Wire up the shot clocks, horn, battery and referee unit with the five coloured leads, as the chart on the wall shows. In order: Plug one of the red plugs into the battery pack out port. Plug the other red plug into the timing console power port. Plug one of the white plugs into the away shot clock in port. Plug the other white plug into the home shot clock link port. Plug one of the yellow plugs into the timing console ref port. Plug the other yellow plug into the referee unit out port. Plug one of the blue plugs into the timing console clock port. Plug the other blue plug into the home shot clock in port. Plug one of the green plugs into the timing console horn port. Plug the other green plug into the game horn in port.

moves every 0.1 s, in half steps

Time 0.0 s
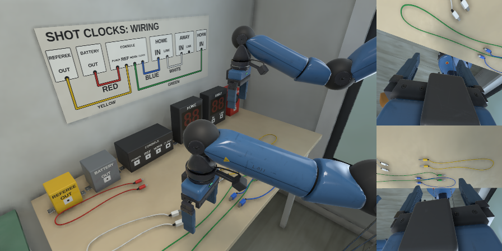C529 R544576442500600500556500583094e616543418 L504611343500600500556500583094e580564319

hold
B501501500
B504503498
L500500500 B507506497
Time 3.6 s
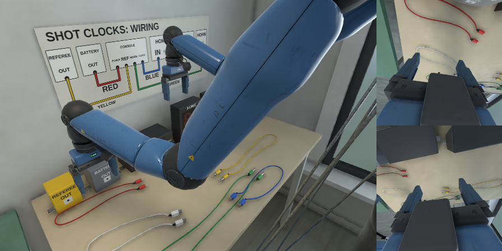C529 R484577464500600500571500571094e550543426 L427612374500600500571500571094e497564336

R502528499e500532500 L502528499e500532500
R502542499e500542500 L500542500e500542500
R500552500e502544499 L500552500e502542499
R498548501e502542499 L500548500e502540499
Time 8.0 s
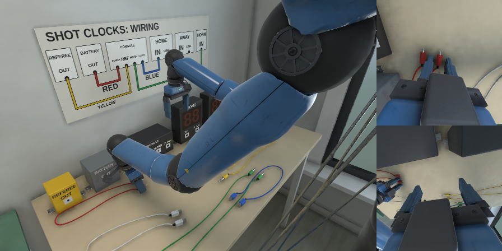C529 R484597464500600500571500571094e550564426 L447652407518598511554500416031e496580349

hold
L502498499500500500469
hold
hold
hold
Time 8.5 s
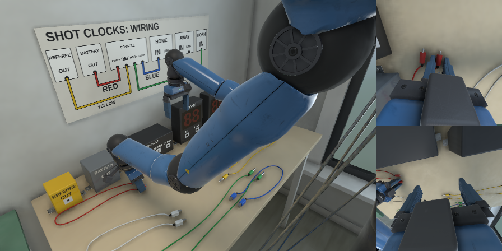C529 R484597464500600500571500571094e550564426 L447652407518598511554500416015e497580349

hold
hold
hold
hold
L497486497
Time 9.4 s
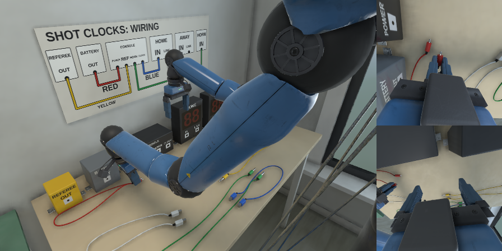C529 R484597464500600500571500571094e550564426 L443640406514598515571500429012e497581347

L477452493500438500500
L477460493500434500500
L474466492500434500500
L474474492499434498500
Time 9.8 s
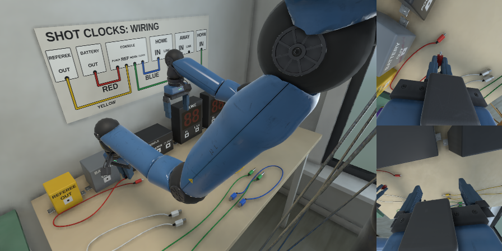C529 R484597464500600500571500571094e550564426 L438632404505598520596500473013e498583344

L474484492499434498500
L474494492500434500500
L476504491501434502500
L476514491500434500500
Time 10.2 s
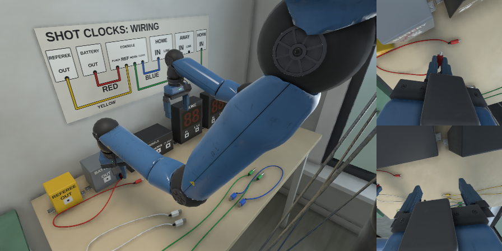C529 R484597464500600500571500571094e550564426 L432631402495598520597500524013e499584343

L474520490500434500500
L475524489500438500500
L478524490500442500500
L485518492501456502500
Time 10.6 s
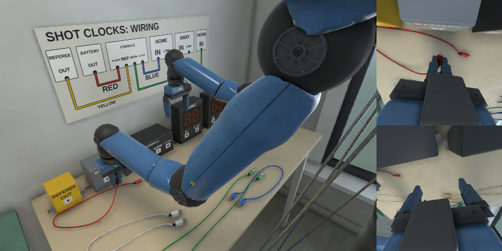C529 R484597464500600500571500571094e550564426 L427637400487598516576499565013e499584342

L491510497501474502500
L497504497500488500500
hold
hold
hold
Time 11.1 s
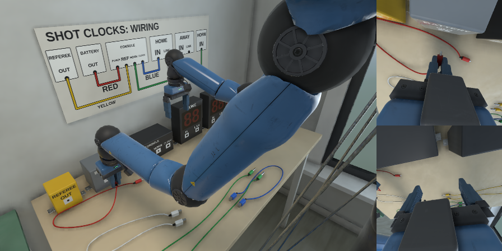C529 R484597464500600500571500571094e550564426 L426638399485598515571500571013e499584342

L494510506
L485522513
L478526522
L471524528
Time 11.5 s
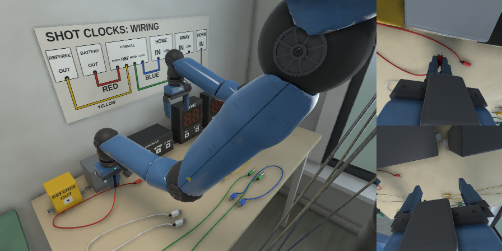C529 R484597464500600500571500571094e550564426 L423642402486598515571500571013e496581345

L473514528
L482504521
L486498515
L487496513
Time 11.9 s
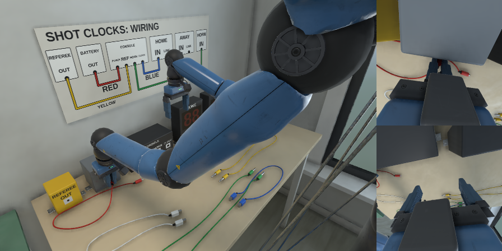C529 R484597464500600500571500571094e550564426 L418644407485598515571500571013e490576350

hold
L497498503
hold
hold
L487496513
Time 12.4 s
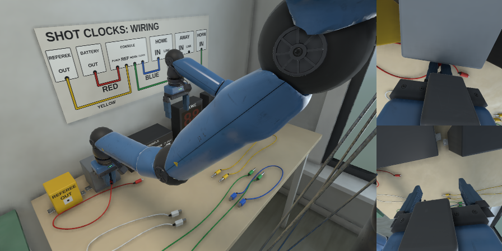C529 R484597464500600500571500571094e550564426 L417644407486598515571500571013e489575351

L478494522
L480494521501498502500
L485494513
L492496507
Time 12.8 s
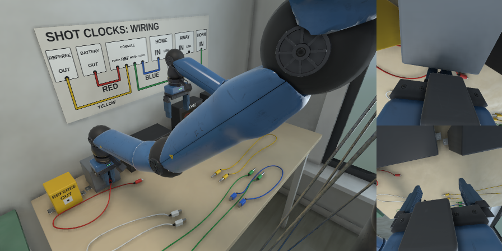C529 R484597463500600500571500571094e550564426 L416644409487598513570500571013e486572353

L498498501
hold
L499498503
hold
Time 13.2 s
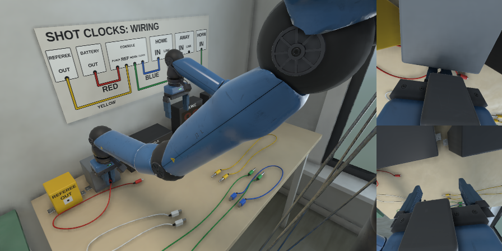C529 R484597464500600500571500571094e550564426 L416644409486598514570500571012e487573352

hold
R500500500 L499498503501502502518
hold
hold
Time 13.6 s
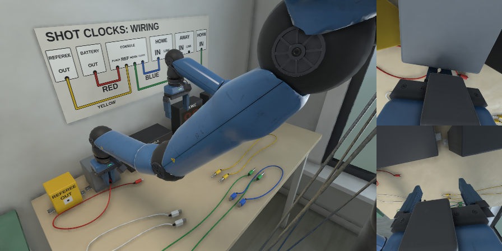C529 R484597464500600500571500571094e550564426 L416644409485598514571500571018e487573352

hold
hold
hold
L501498497
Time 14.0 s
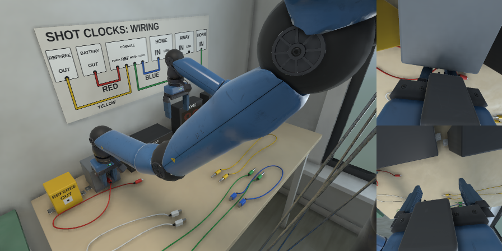C529 R484597464500600500571500571094e550564426 L416643409485598514571500571030e487573352

L504486494
L511472488
L525454475
L542444461500502500500
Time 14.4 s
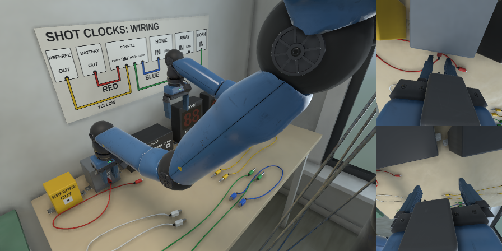C529 R484597464500600500571500571094e550564426 L420636405485598515571500571030e492577349

L553450457500518500500
L556464465499538498500
L542478488499554498500
L523488512499562498500
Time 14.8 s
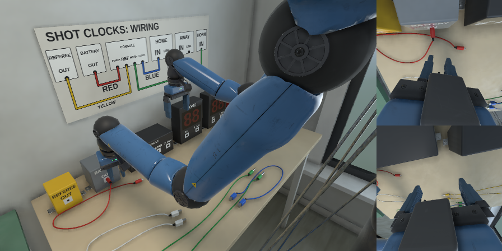C529 R484597464500600500571500571094e550564426 L430628400490598519589500545030e500584342

L514494523499566498500
L512498525500566500500
L514502523500566500500
L515506520500566500500
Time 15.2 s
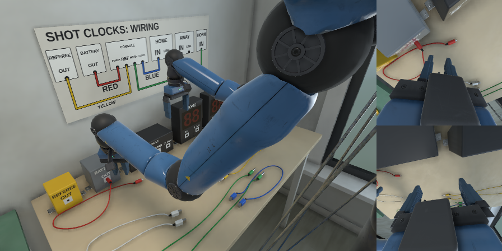C529 R484597464500600500571500571094e550564426 L433629405501598521600500495030e496582345

L515512520500566500500
L515520520500566500500
L513524521502564499500
L513528519500564500500
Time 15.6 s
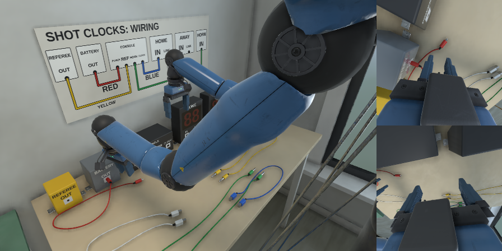C529 R484597464500600500571500571094e550564426 L436634410511598518585500447030e493578349

L512530517500562500500
L510528518500558500500
L509520514501542502500
L506510506501526502500
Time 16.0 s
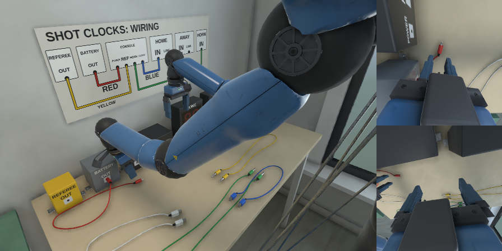C529 R484597464500600500571500571094e550564426 L438639413517598512559500419030e489573354

L503504501500512500500
hold
hold
L505514503500502500500
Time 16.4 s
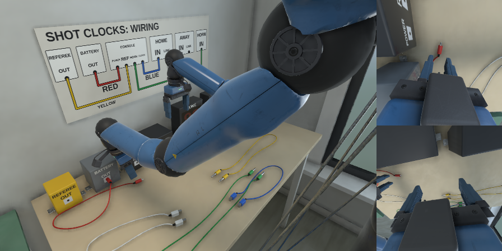C529 R484597464500600500571500571094e550564426 L438640414517598511556500417030e489573355

L513528506
L515540508
L515546508503502501500
L510540505
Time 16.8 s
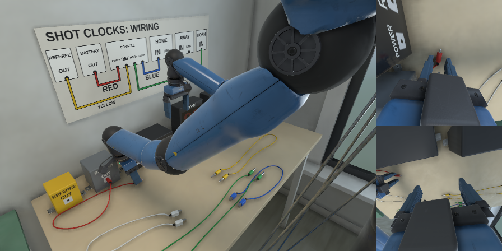C529 R484597464500600500571500571094e550564426 L442649415517598512554500416030e489572356

L503528501500500500500
L500512500
hold
hold
L500500500500500500469
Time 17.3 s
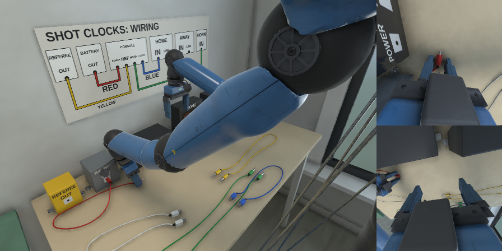C529 R484597464500600500571500571094e550564426 L442652415518598511555500416030e489571357

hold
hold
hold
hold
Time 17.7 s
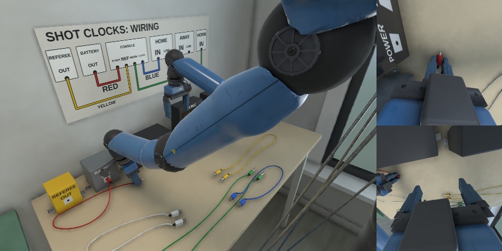C529 R484597464500600500571500571094e550564426 L442652415518598511555500416013e488571358

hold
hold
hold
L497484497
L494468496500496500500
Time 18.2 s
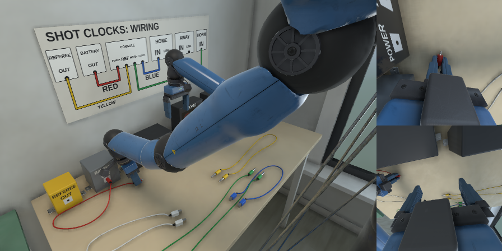C529 R484597464500600500571500571094e550564426 L442652415518598511555500416013e489572357

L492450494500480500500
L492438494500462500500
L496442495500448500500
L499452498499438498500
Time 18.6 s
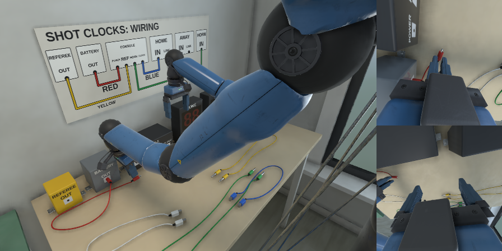C529 R484597464500600500571500571094e550564426 L440640414514598515571501429010e493576352

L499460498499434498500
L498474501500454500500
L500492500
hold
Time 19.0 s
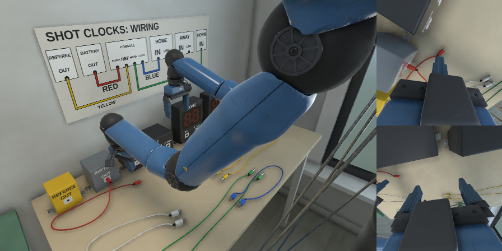C529 R484597464500600500571500571094e550564426 L440633414508598519592500462000e495579350

hold
L500504500500506500531
L502512499500516500500
L504526501500532500500
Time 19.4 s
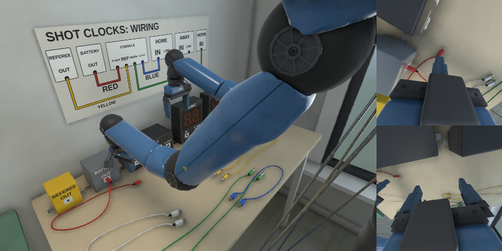C529 R484597464500600500571500571094e550564426 L440635414509598519590500456003e495579350

L506540500500544500500
L506546500500552500500
L504546501500554500500
L504544499500544500500
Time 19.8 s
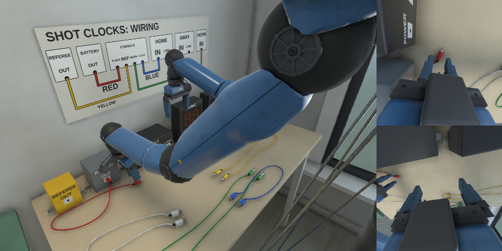C529 R484597464500600500571500571094e550564426 L441644414516598514567500426031e491575354

L504538499501532502500
L502530499501518502500
L500520500500506500469
L500510500
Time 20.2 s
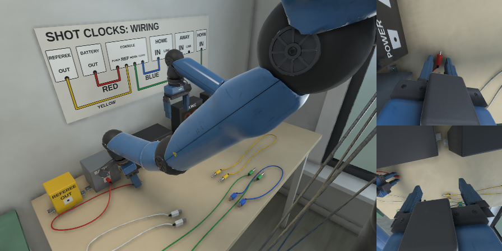C529 R484597464500600500571500571094e550564426 L441652414518598511554500416031e489572356

L500502500
hold
hold
hold
hold
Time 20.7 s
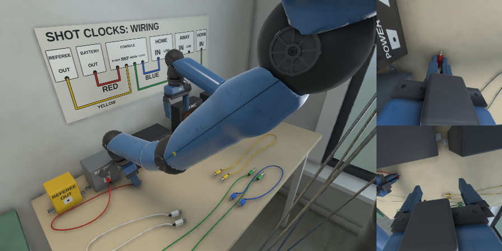C529 R484597464500600500571500571094e550564426 L441652414517598511555500416013e489572356

hold
L497486497
L494468496500496500500
L492450496500480500500
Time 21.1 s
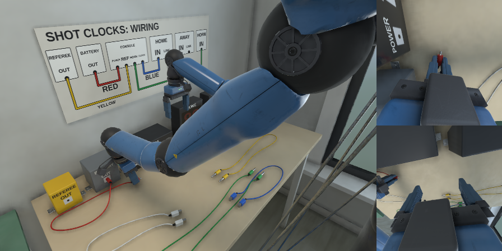C529 R484597464500600500571500571094e550564426 L440647413517598512558500418013e489573355

L492438496500462500500
L495442497500446500500
L499452498500438500500
L500458500499434498500
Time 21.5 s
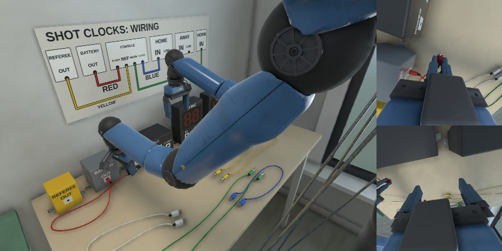C529 R484597464500600500571500571094e550564426 L439635413510598518586501450013e494578351

L498464501499434498500
L498476501500434500500
L498484501500434500500
L499494498500434500500
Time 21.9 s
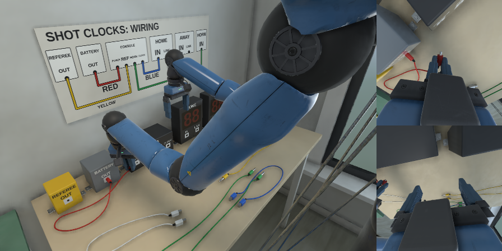C529 R484597464500600500571500571094e550564426 L439630413500598521600500499013e498581348

L497504499500436500500
L499516496500436500500
L497522497500434500500
L499524496500436500500
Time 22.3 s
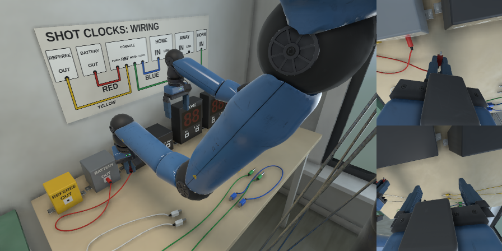C529 R484597464500600500571500571094e550564426 L438634412490598518588500548013e502583347

L499524498500442500500
L499518498500458500500
L499510498500474500500
L499504498500486500500
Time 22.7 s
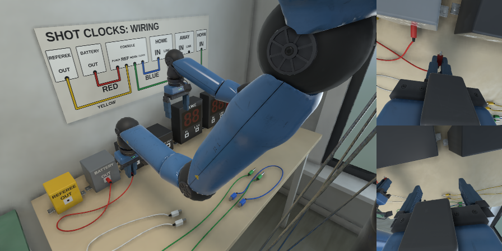C529 R484597464500600500571500571094e550564426 L438638412485598515571500570013e503584347

L502500499
hold
hold
L507502508
L515506520
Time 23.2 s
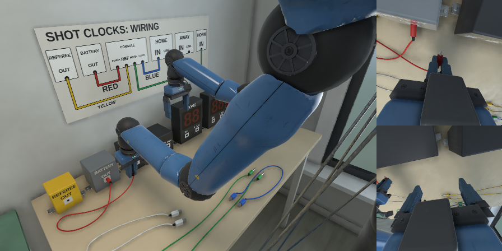C529 R484597464500600500571500571094e550564426 L439638413485598514570500571013e504584347

L528512539
L534516554
L532518559
L524516555
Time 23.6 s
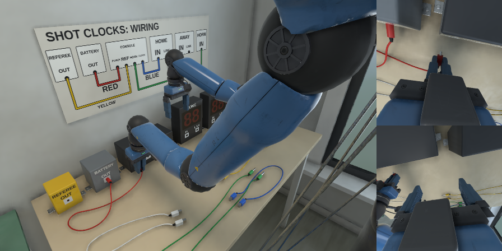C529 R484597464500600500571500571094e550564426 L445642423485598514570500571013e504582353

L505512542
L487508530
L481504519
L482500514
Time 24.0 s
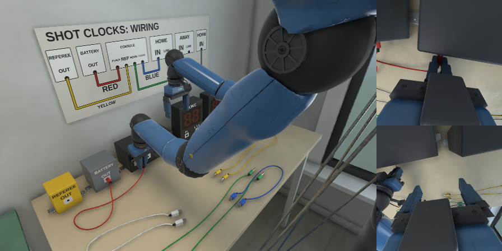C529 R484597464500600500571500571094e550564426 L444644431486598514570500571013e501577359

L485498513
L488498514
L485496518
L480494521
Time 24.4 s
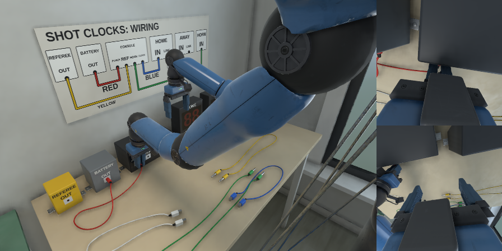C529 R484597463500600500571500571094e550564426 L442644433486598513570500571013e498573363

L480494521
L486496515
L492496509
L497498503
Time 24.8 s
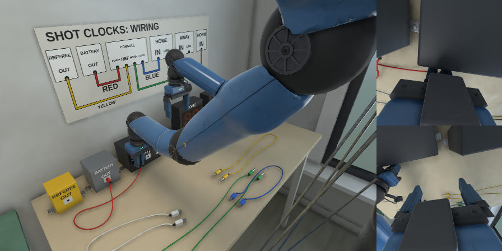C529 R484597463500600500571500571094e550564426 L441644434487598513570500571013e497572364

L499498503
hold
hold
L500500500500500500500
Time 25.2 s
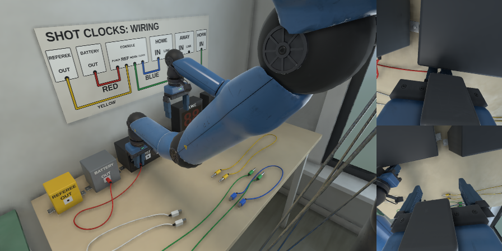C529 R484597464500600500571500571094e550564426 L441644434486598514570500571013e498573363

hold
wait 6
L500500500500500500518
hold
hold
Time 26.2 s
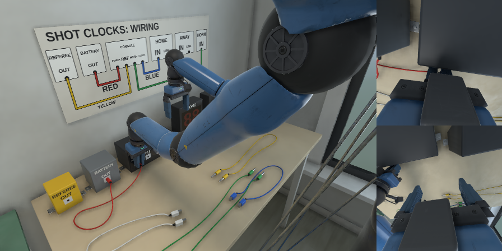C529 R484597464500600500571500571094e550564426 L441644434486598514570500571013e498573363

hold
hold
hold
hold
hold
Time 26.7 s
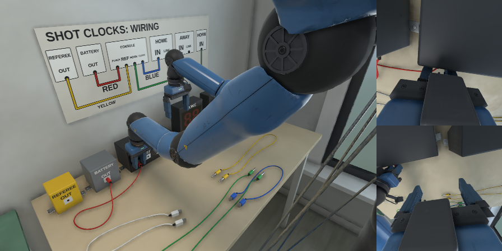C529 R484597464500600500571500571094e550564426 L441644434486598514570500571031e498573363

L502498499
L503490497501500502500
L505480496503500501500
L515464487
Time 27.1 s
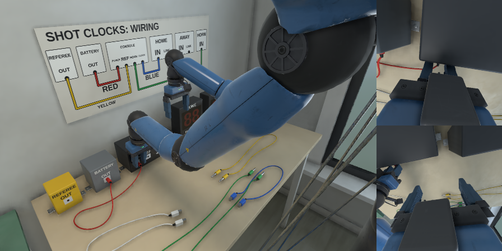C529 R484597464500600500571500571094e550564426 L442641433485598515570500571031e499575362

L529448472
L548448453
L565456435
L571468428
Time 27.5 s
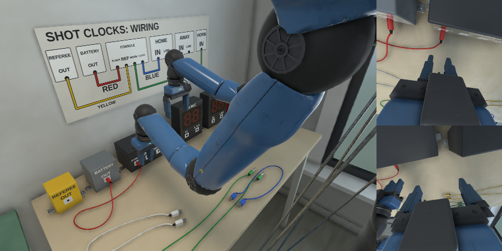C529 R484597464500600500571500571094e550564426 L453630421485598515570500571031e508584351

L568480432
L552488447
L533494466
L518498484
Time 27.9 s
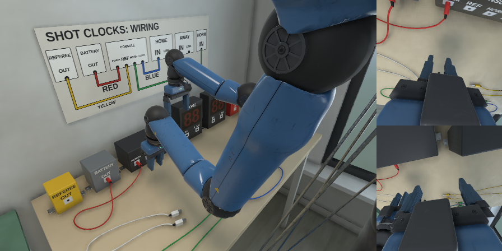C529 R484597464500600500571500571094e550564426 L463627411485598515570500571031e517590340

L506500494
hold
hold
hold
R500494500 L500494500
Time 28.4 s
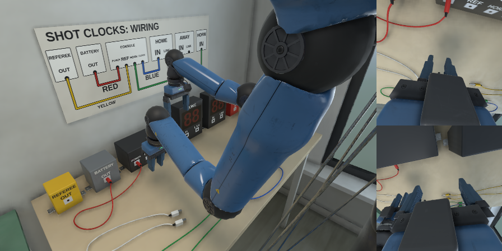C529 R484597464500600500571500571094e550564426 L464627411485598515570500571031e517590339

R500480500e500482500 L500480500e500482500
R500462500e500464500 L500462500e500464500
R502454499e500456500 L502454499e500456500
R501454497e500458500 L502454499e500458500
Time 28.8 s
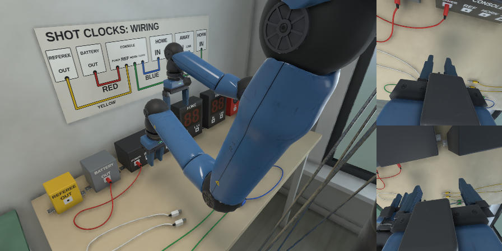C529 R484590464500600500571500571094e550557427 L464620411485598515570500571031e517584340

R502460499e500460500 L502460499e500460500
R500474500e502468499 L500476500e501466497
hold
hold
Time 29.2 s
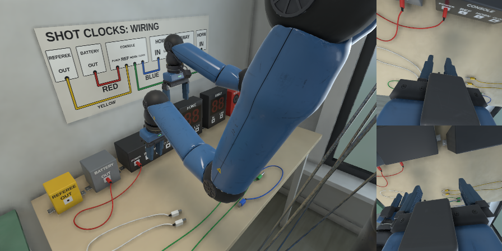C529 R484584464500600500571500571094e550550426 L464615411485598515570500571031e518577339

hold
L500496500
hold
L501498497500504500500
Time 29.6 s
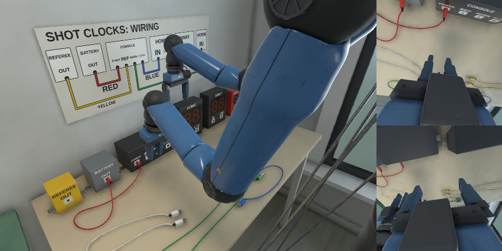C529 R484584464500600500571500571094e550551426 L464614411485598515570500571031e517577339

L506502492500512500500
L514504485497522499500
L523508474495536497500
L530512463495550497497
